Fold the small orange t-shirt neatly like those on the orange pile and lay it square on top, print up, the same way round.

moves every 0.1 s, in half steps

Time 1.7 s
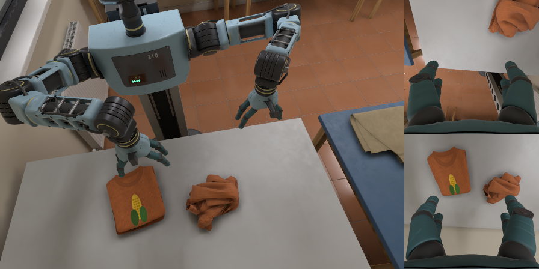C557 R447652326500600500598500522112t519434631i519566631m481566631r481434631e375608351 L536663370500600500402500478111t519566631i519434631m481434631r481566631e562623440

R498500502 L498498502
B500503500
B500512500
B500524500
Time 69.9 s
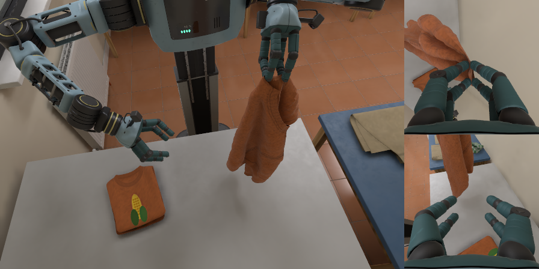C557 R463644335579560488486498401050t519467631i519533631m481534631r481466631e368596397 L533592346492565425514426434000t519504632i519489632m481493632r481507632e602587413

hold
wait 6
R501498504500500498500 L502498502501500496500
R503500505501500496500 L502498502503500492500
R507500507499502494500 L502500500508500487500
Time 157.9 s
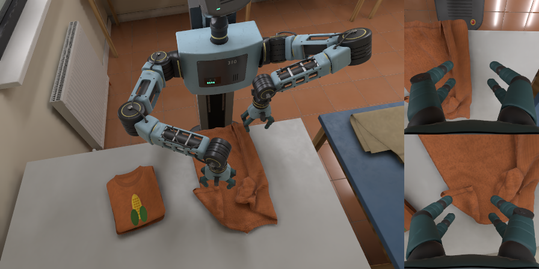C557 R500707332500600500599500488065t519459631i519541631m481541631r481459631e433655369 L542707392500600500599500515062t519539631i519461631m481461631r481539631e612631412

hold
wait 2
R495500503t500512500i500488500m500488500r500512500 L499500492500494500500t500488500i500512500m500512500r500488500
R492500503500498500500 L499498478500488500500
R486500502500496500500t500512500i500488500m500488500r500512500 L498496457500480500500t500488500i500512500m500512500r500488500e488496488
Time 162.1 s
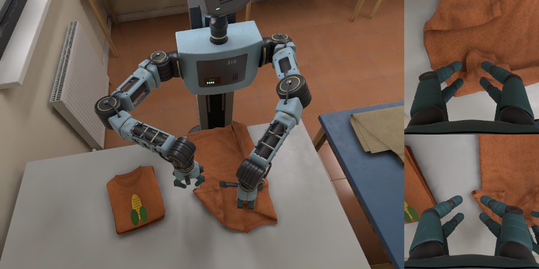C557 R474707333500600500599500513030t519477631i519523631m481523631r481477631e412657378 L524719320500600500511500599031t519524631i519476631m481476631r481524631e564650384

L500520502e486510498
L498526502
L498534502
L496540501
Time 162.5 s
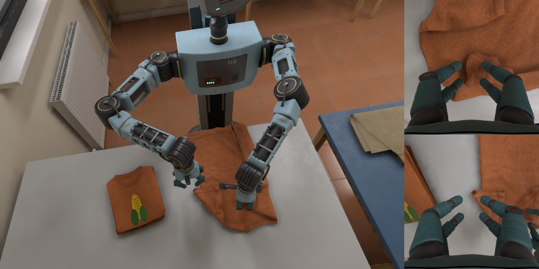C557 R474707333500600500599500513030t519477631i519523631m481523631r481477631e412657378 L523724320500600500511500599031t519524631i519476631m481476631r481524631e563652384

L496542501
L496538501
L497532504
L499522504
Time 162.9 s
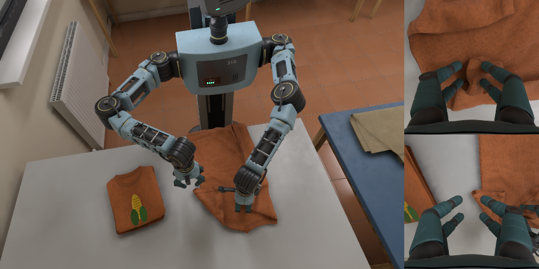C557 R474707333500600500599500513030t519477631i519523631m481523631r481477631e412657378 L522729320501600500511500599031t519524631i519476631m481476631r481524631e561656384

hold
L502506502
hold
hold
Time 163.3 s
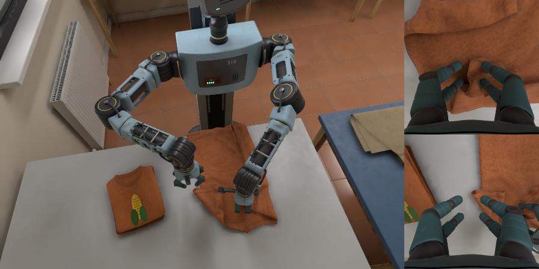C557 R474707333500600500599500513030t519477631i519523631m481523631r481477631e412657378 L522731320500600500511500599031t519524631i519476631m481476631r481524631e561657384

hold
Lt500496500i500503500m500503500r500496500
Lt500495500i500505500m500505500r500495500
Lt500495500r500495500
Lt500495500i500505500m500505500r500495500
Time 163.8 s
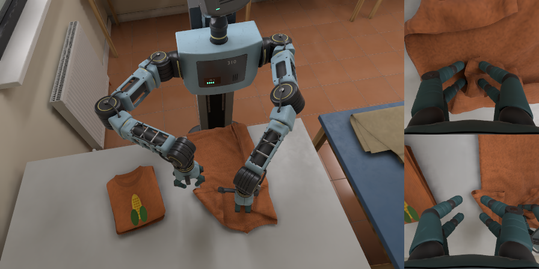C557 R474707333500600500599499513030t519477631i519523631m481523631r481477631e412657378 L522731320500600500511500599023t519520631i519480631m481480631r481520631e561657384

Lt500495500i500505500m500505500r500495500
Lt500495500m500505500r500495500
Lt500495500i500505500m500505500r500495500
Lt500495500i500504500m500505500r500495500
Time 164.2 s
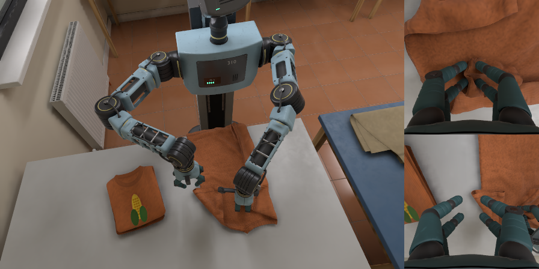C557 R474707333500600500599500513030t519477631i519523631m481523631r481477631e412657378 L522731320500600500511500599013t519514631i519484631m481485631r481515631e561657384

Lt500495500i500505500m500505500r500495500
Lt500494500i500505500m500505500r500495500
Lt500494500i500505500m500505500r500495500
Lt500494500i500505500m500505500r500495500
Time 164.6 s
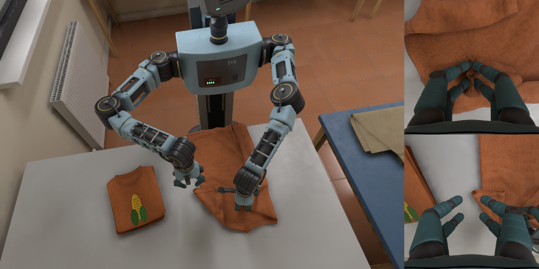C557 R474707333500600500599499513030t519477631i519523631m481523631r481477631e412657378 L522731320500600500511500599001t519507632i519490631m481491631r481509631e561657384

Lt500494500i500505500m500505500r500495500
Lt500494500i500506500m500506500r500494500
Lt500497499i500507499m500507499r500493499
Li500503498m500508498r500492498
Lt500486493i500518491m500517491r500482491
Lt500476486i500532480m500531479r500468479
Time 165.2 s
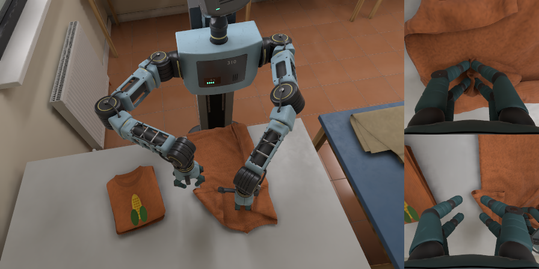C557 R474707333500600500599499513030t519477631i519523631m481523631r481477631e412657378 L522731320500600500511500599000t519505633i519490632m481492633r481508633e561657384

Lt500468478i500542467m500542465r500458465
hold
Lm500542466
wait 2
L506490503499500504500
L512482502497500508500
L518470502496500516500
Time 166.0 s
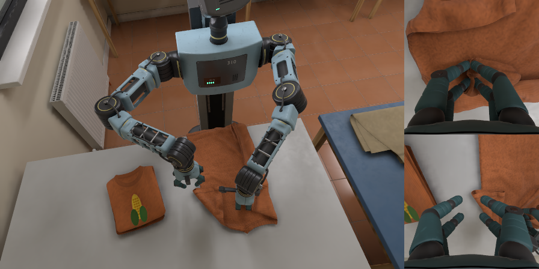C557 R474707333501600500599499513030t519477631i519523631m481523631r481477631e412657378 L523729320498600499511501599000t519505632i519490632m481492633r481508633e562656384

L522462503495500522500
L527452506494500527500
L533446509494500531500e587464514
L537444511491500533500e596468522
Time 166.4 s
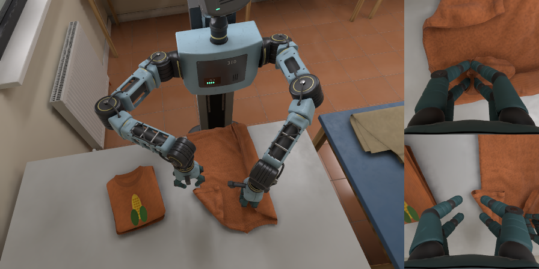C557 R474707333501600500599499513030t519477631i519523631m481523631r481477631e412657378 L526723320486599496511505599000t519505632i519490632m481492633r481508633e575651385

L541446512491500533500e595480525
L545450512491500535500e595490529
L549454511493500535500
L549456511493500535500
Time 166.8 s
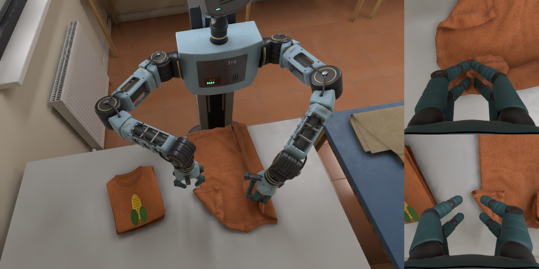C557 R474707333501600500599499513030t519477631i519523631m481523631r481477631e412657378 L534714321465593491508513599000t519505632i519490632m481492633r481507633e591648390

L549456511491500535500
L551460513491500533500t500469479
L553462513491500533500
L555466514493500533500
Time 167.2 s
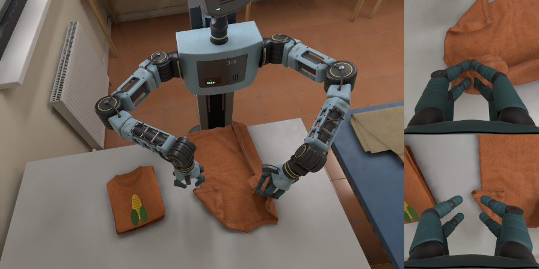C557 R474707333500600500599499513030t519477631i519523631m481523631r481477631e412657378 L540709323451586487506518598000t519505632i519490632m481492633r481507633e604650397

L557470514493502535500
L557474514491502535500
L559480514491500535500e552532546
L561484515491500535500
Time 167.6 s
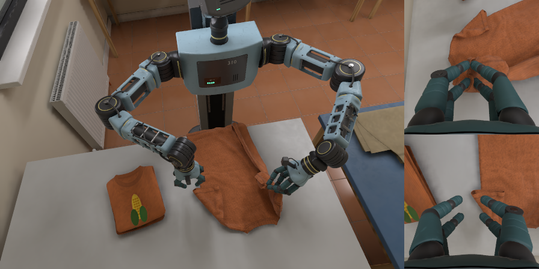C557 R475707333500600500599500513030t519477631i519523631m481523631r481477631e412657378 L550704325433573483502524597000t519505632i519490632m481492633r481507633e614655404

L563488515491500535500
L563492515491500535500
L563494515491500533500
L563498515491500533500
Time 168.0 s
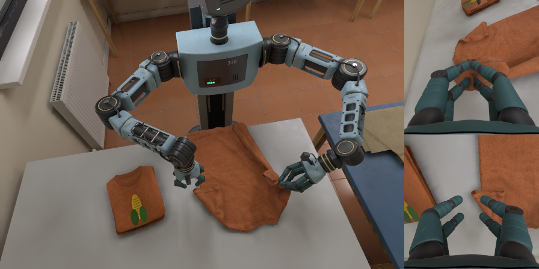C557 R475707333500600500599500513030t519477631i519523631m481523631r481477631e412657378 L559702326422560480497528596000t519505632i519490632m481492633r481507633e621661411

L565500515491500533500r500459466e520554533
L565504515491500535500e514560530
L567508515491500535500e509560525
L567514515491500535500e502558516
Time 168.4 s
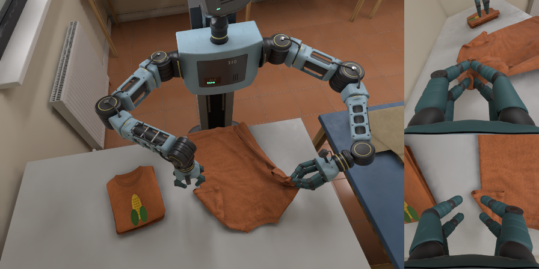C557 R475707333500600500599500513030t519477631i519523631m481523631r481477631e412657378 L570703329411541478491532594000t519505632i519490632m481492633r481507633e624669417

L565518515491500535500e496556512
L559520514494500531500e491552507
L551522513494500529500e486550500
L539520511495500523500e485544494
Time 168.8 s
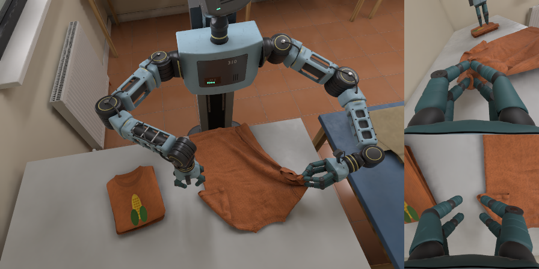C557 R475707333500600500599500513030t519477631i519523631m481523631r481477631e412657378 L579705330406526477486533593000t519505632i519490632m481492633r481507633e623678419

L529516510496500518500e487534494
L517510506
hold
hold
